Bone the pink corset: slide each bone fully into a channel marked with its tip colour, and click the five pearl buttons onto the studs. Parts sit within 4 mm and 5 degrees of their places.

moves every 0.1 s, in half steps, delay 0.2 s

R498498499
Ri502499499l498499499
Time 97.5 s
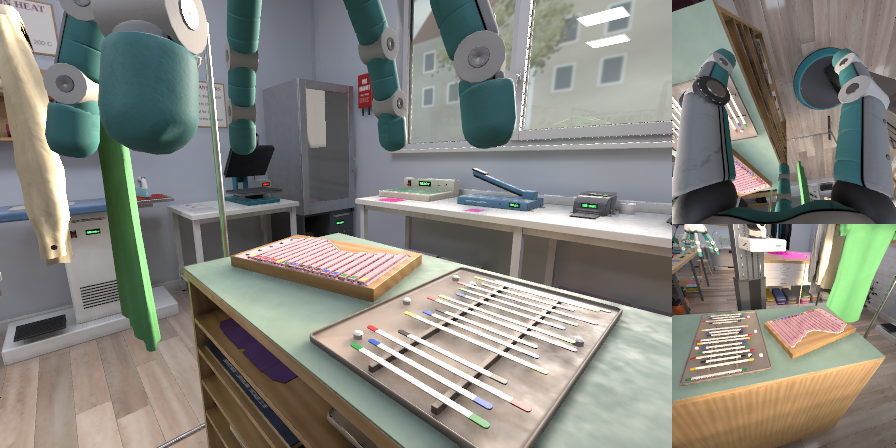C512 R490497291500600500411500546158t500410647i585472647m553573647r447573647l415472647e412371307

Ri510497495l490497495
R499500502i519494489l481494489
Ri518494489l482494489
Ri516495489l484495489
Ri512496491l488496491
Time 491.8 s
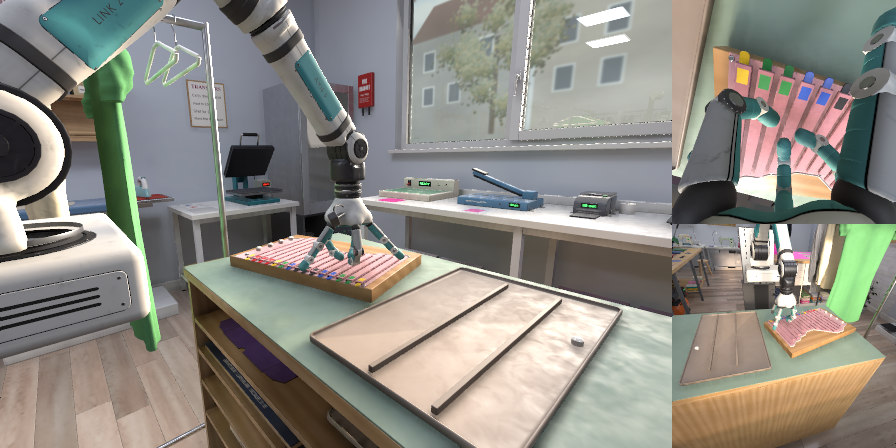C512 R508560427499600501475499597027t500478632i613463629m513517632r488517632l388464630e453430375

R588502432500524500500
R588502432500526500500
R588502432499526498500
R588500432499526498500
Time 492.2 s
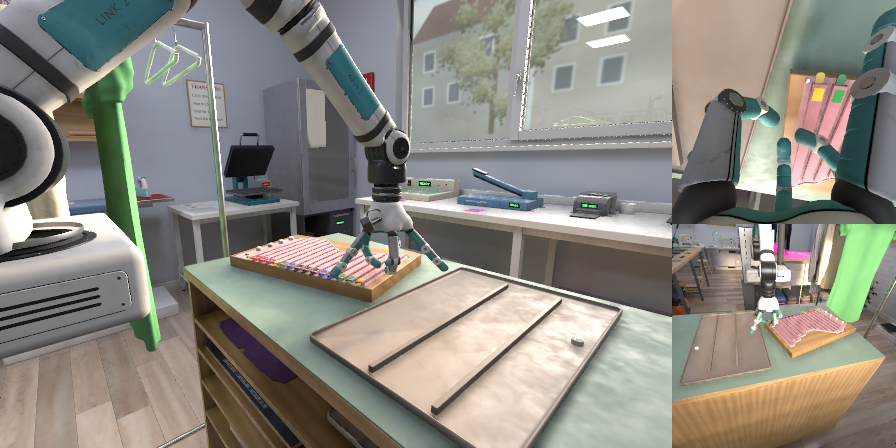C512 R527561413499600501493499600027t500478632i613463629m513517632r488517632l388464630e462434369

R588500432501526498500
R588502432500526500500
R588502432500524500500
R588502432501524498500
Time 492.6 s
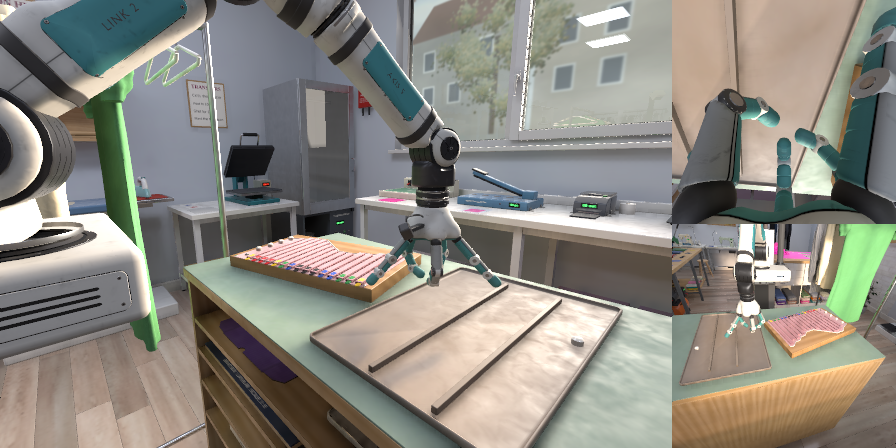C512 R546562399500600500513500599027t500478632i613463629m513517632r488517632l388464630e472440364

R588502432499526498500
R588502432498526499500
R587502434500526500500
R585502433501526498500
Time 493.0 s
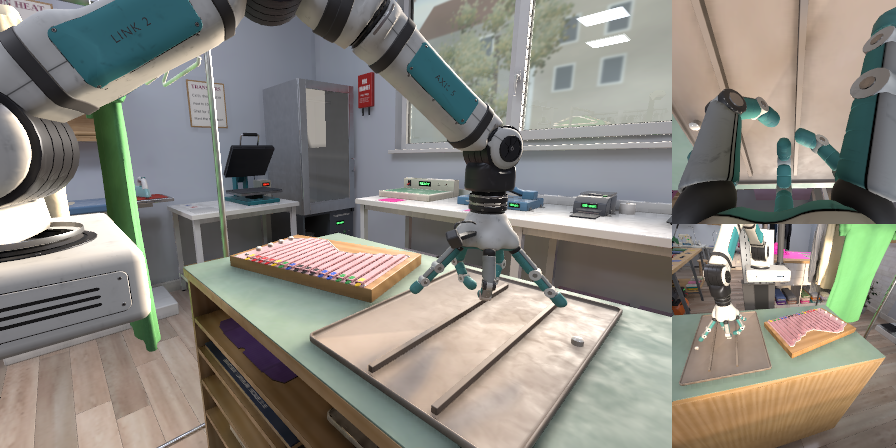C512 R565563384500600500531500595027t500478632i613463629m513517632r488517632l388464630e482451358

R583502437501524498500
R577502442501522498500
R559500455499518498500
R537498470499512498500
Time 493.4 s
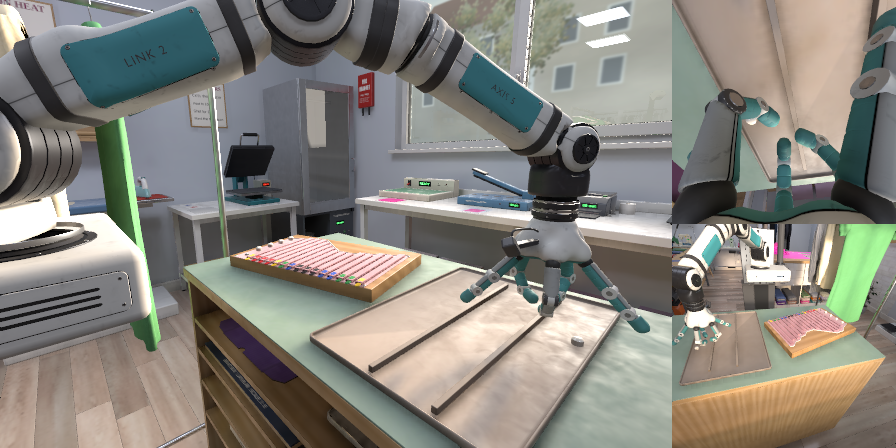C512 R583563371499600501548500588027t500478632i613463629m513517632r488517632l388464630e491467351

R519498484
R508498492
hold
hold
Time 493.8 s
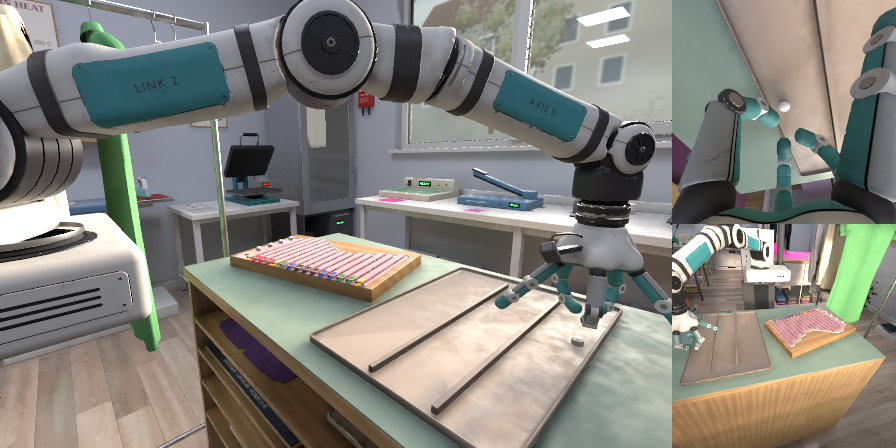C512 R591564365500600500554500584027t500478632i613463629m513517632r488517632l388464630e494475350

hold
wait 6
R496498501
hold
hold
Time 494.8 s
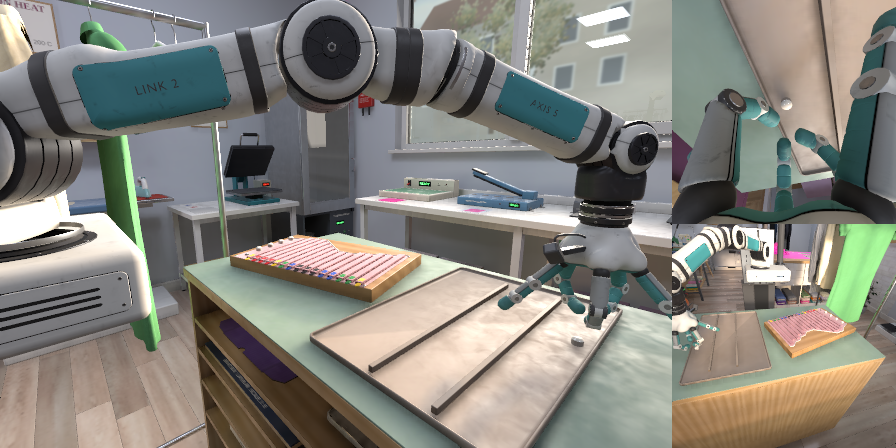C512 R592564365500600500554500584027t500478632i613463629m513517632r488517632l388464630e494474350

hold
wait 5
R490510499
R482522499
R480532499
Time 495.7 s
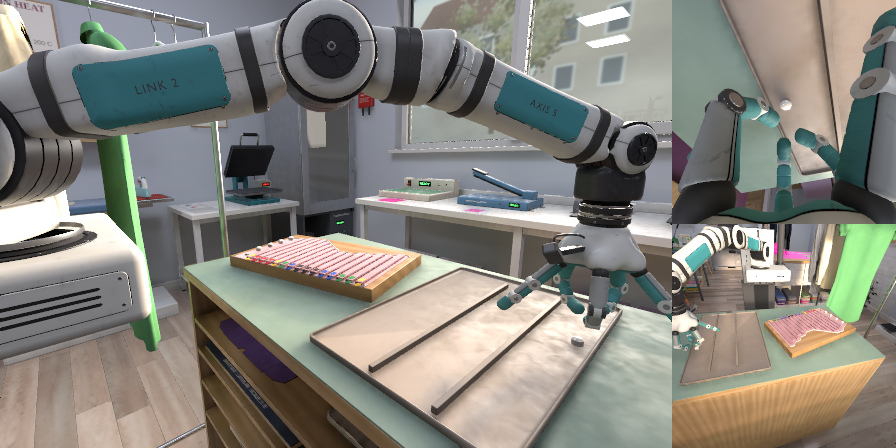C512 R591565365500600500554500584027t500478632i613463629m513517632r488517632l388464630e494474350

R484534498
R490532499
R494524498
R498512499
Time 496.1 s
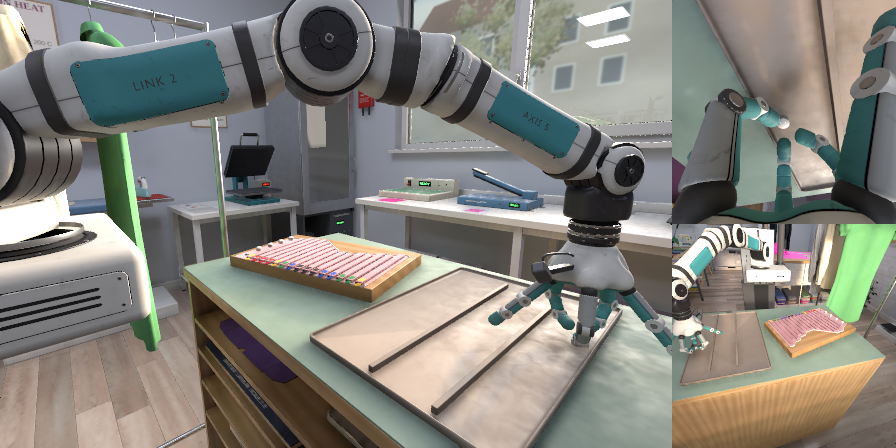C512 R588572365500600500554500584027t500478632i613463629m513517632r488517632l388464630e493473350

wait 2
Rt500501500m499499500r501499500
Rt500505500m497497500r503496500
hold
Rt500504500m497497500r503496500
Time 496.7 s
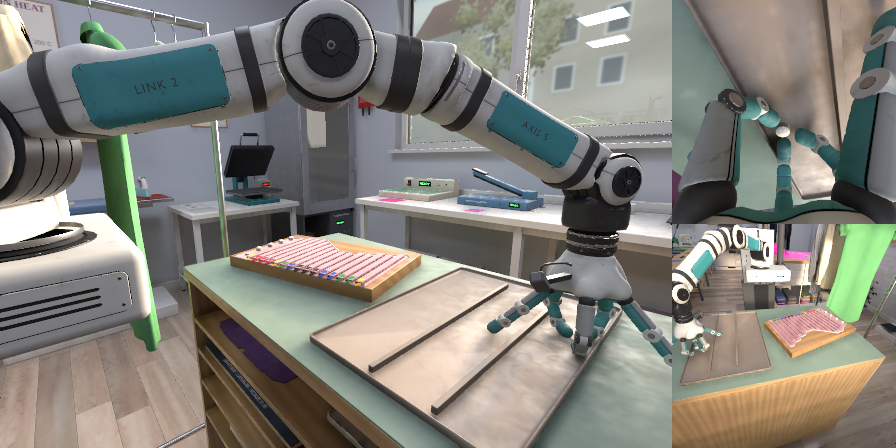C512 R588574365500600500554500584026t500479632i613463629m513516632r488516632l388464630e494474350

Rt500504500m497496500r503496500
Rt500504500r503496500
Rt500504500m497496500r503496500
Rt500499500m499498500r499500500
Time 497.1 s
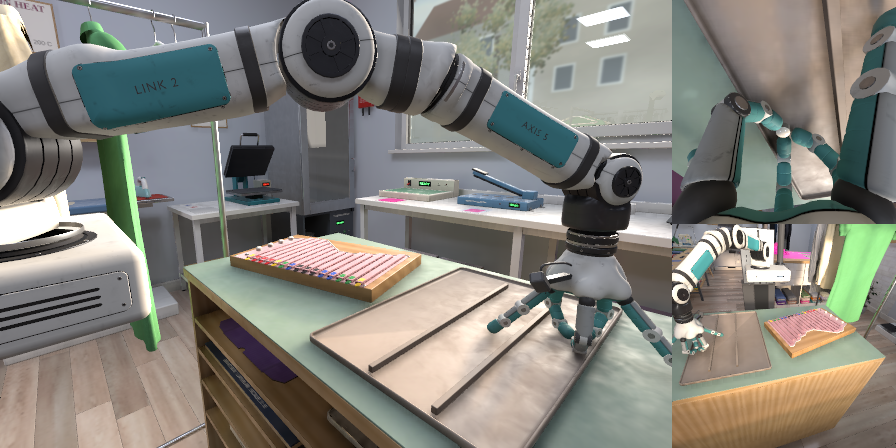C512 R588574365500600500554500584015t500484632i613463629m509513632r491512633l388464630e494474350

Rt500502498i499500501m499499498r501498498l500500499
Rt500503497i496501503l503501502
R496500499i494502505m499499498l504501503
Ri495502505l503501502
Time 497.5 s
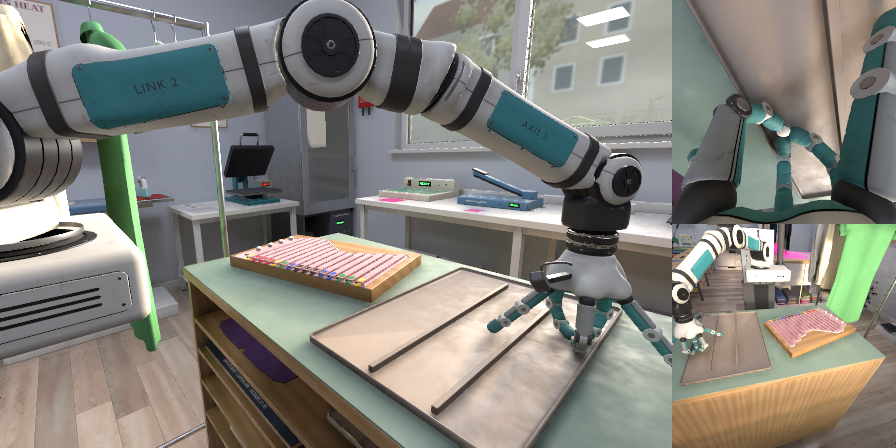C512 R588574365500600500554500584013t500485632i612463630m508511632r492511633l390464632e494474350

Rt500502499i494502505l501500501
hold
hold
R498484499i494502504
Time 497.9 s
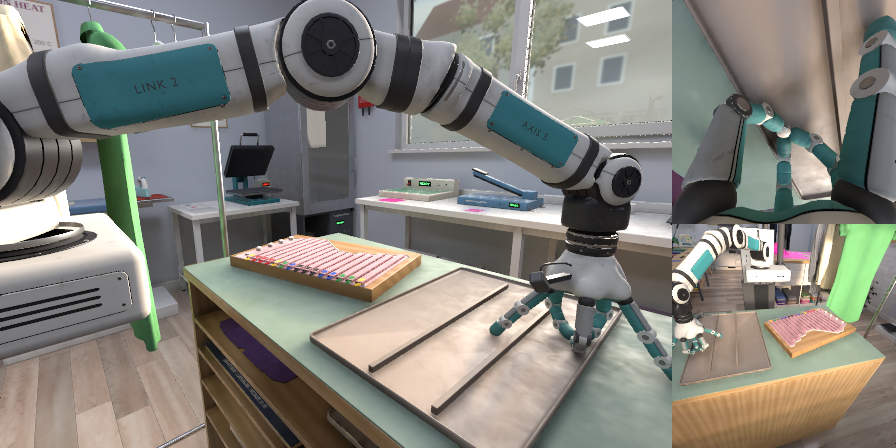C512 R588574365500600500554500584013t500485632i608465634m508512632r492511632l397467638e494474350

R498468499
R495448503i495502504
R490438508500498500500i495502503l501500500
R476444514500494500500
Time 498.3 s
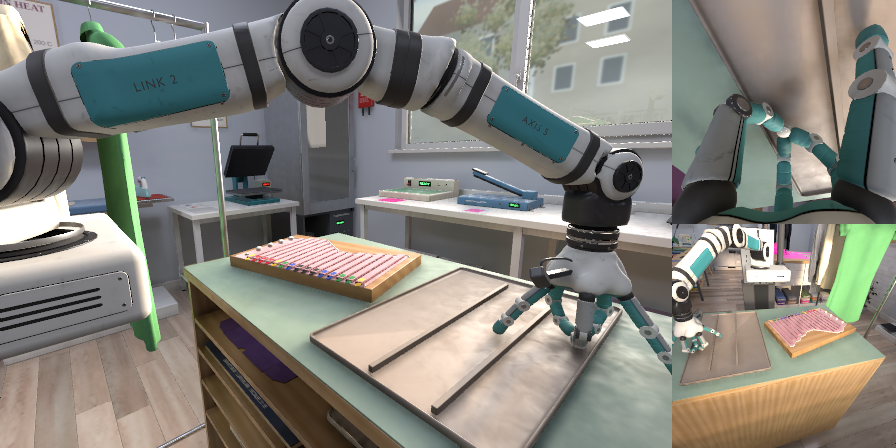C512 R588570365500600500554500584013t500485632i602467638m508512632r492511632l395466636e492470350

R463458522500490500500
R448472532498486499500l504501502
R435484543498482499500l506502504
R420494554498478499500
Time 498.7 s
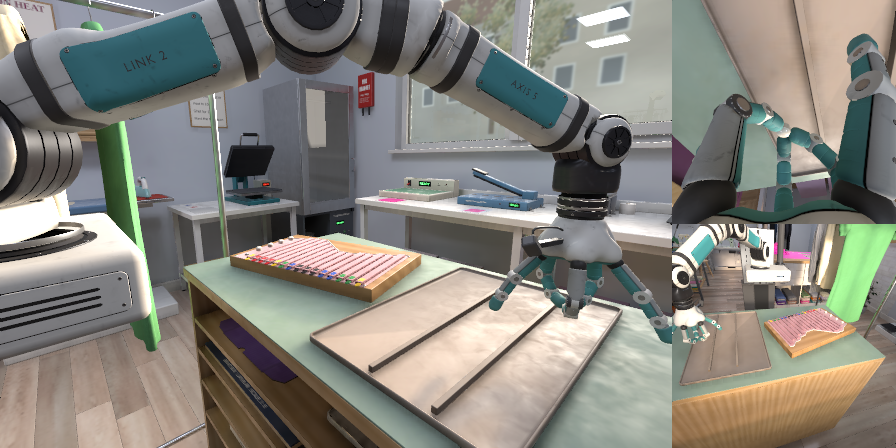C512 R582560368500600500549500587013t500485632i597469640m508512632r492511632l397466637e487458352

R411496557498476501500
R405496562499474502500
R405498562500472500500
R405498562498472499500
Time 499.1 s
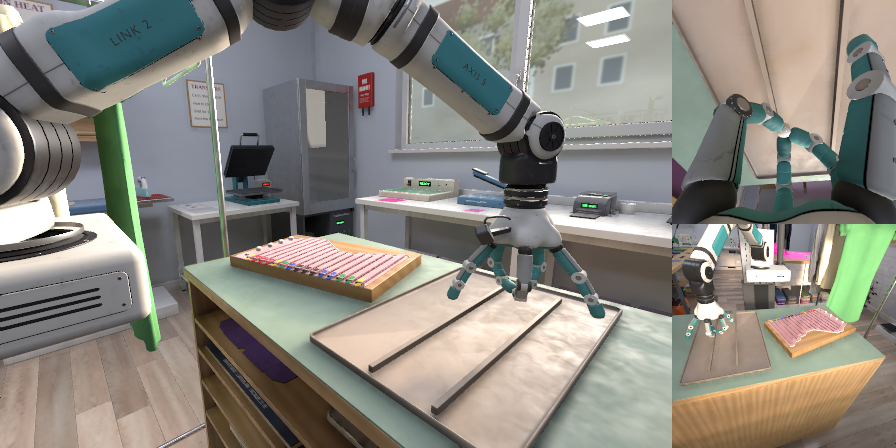C512 R565559380501600498534501594013t500485632i597469640m508512632r492511632l402468641e478444357

R405498562498474499500
R405498562500474500500
R406498560499474502500
R406498560499474502500
